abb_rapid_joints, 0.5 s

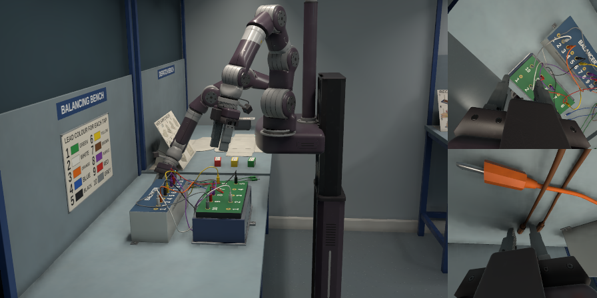R joints -5 70 36 47 90 30 47, 588 -32 19, 36 53 -77, -82 57 1, 29. L joints 58 -12 31 117 13 30 -33, 247 444 339, 21 14 -97, 58 -82 1, 50. Torso joints 863. Base. Camera 59 1917 696, 11 -96 -24, -99 -11 -2
T_ROB_R: MoveAbsJ [-4.9,69.5,36.2,46.6,90.2,29.7,47.0], vmax, fine, tool0;
T_ROB_R: g_MoveTo 29.2;
T_ROB_L: MoveAbsJ [58.5,-12.0,31.5,117.5,12.7,30.2,-33.4], vmax, fine, tool0;
T_ROB_L: g_MoveTo 50.2;
Set_torso [862.9];
Set_base [0.0,0.0,0.0];

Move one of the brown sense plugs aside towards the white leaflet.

T_ROB_R: MoveAbsJ [-5.0,69.5,36.2,46.6,90.3,29.6,47.1], vmax, fine, tool0;
T_ROB_R: g_MoveTo 0.2;
Set_base [-0.1,0.0,0.0];
